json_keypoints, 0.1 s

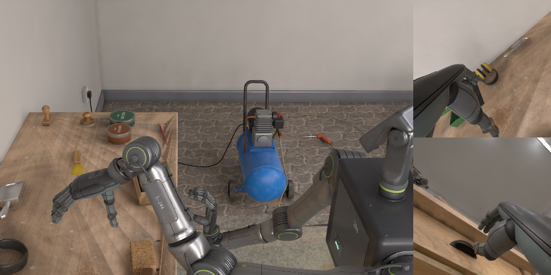R 539 -572 720, 82 0 58, -58 0 82, 35, tips 18 29 148, 25 82 149, 5 82 149, -15 83 145, -33 85 130. L 802 -41 1054, 17 4 -99, -98 10 -16, 114, tips 18 13 147, 25 -124 148, 5 -124 149, -15 -125 145, -33 -123 122. Camera 568 1076 1895, -5 -88 -48, -100 4 2
{"right": {"points": [440.8, -571.7, 650.8, 554.6, -572.0, 697.7, 523.1, -572.1, 742.3], "thumb": [18.1, 29.2, 147.7], "index": [24.9, 81.6, 148.9], "middle": [4.9, 81.6, 149.0], "ring": [-14.8, 82.5, 144.7], "little": [-33.1, 85.1, 130.0]}, "left": {"points": [782.0, -45.5, 1172.4, 736.0, -33.9, 1043.3, 867.8, -47.5, 1064.9], "thumb": [17.9, 12.6, 147.0], "index": [25.1, -124.1, 148.4], "middle": [4.8, -124.5, 149.1], "ring": [-14.9, -125.3, 144.6], "little": [-33.4, -123.0, 122.4]}}

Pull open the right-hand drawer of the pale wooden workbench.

{"right": {"points": [476.3, -569.9, 667.4, 590.4, -569.7, 713.6, 559.1, -569.3, 758.4], "thumb": [17.5, 28.9, 147.4], "index": [24.9, 81.8, 149.0], "middle": [4.8, 82.1, 149.2], "little": [-33.0, 84.9, 129.9]}, "left": {"points": [782.1, -45.6, 1172.0, 736.1, -33.9, 1043.0, 867.8, -47.6, 1064.5]}}
